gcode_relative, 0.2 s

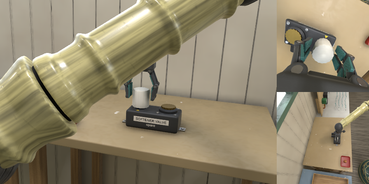R 672 -485 112, 0 1 -100, 22 97 1, 73. Base. Camera -311 -457 386, 96 -2 -26, -1 -100 4

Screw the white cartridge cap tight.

G91 G1 X0.2 Y-0.6 Z-0.4 A-0.3 B-0.4 C23.7 S73.3
